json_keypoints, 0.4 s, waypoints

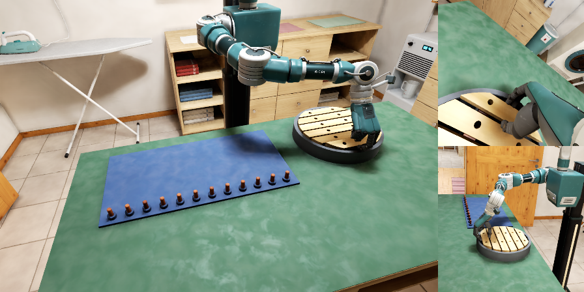R 577 219 69, -22 4 -97, 97 -3 -22, 32, tips 15 20 125, 24 67 126, 7 68 125, -10 43 56, -22 42 51. Base. Camera 1127 -379 586, -78 17 -61, 24 97 -4
{"arm": {"points": [603.4, 214.1, 185.5, 551.6, 219.6, 74.4, 602.0, 218.0, 62.8], "thumb": [14.9, 20.5, 124.5], "index": [24.1, 66.9, 125.8], "middle": [6.7, 67.7, 125.3], "ring": [-10.4, 42.6, 55.8], "little": [-22.0, 41.8, 51.2]}, "base": [0.0, 0.0, 0.000]}

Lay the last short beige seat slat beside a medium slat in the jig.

{"arm": {"points": [603.5, 214.1, 189.5, 548.5, 219.7, 79.1, 605.1, 217.9, 66.1], "thumb": [14.9, 17.2, 124.6], "index": [23.9, 70.5, 125.9], "middle": [6.7, 71.5, 125.5], "ring": [-9.7, 42.1, 55.8], "little": [-21.3, 41.0, 52.0]}, "base": [-0.7, 0.0, 0.000]}
